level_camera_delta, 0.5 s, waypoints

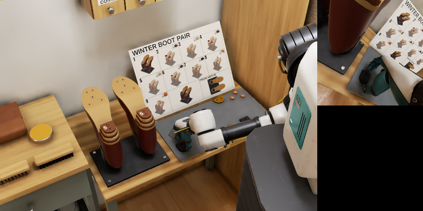R 42 1131 1015, 0 100 0, -44 0 90, 52, tips 15 13 125, 24 80 126, 6 81 126, -10 40 66, -22 39 59. Base. Camera 1912, -3 68 73, 100 4 0

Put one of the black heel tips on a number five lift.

R497501499500500500501t500500500i500500500m500500500r500500500l500500500 B500500500
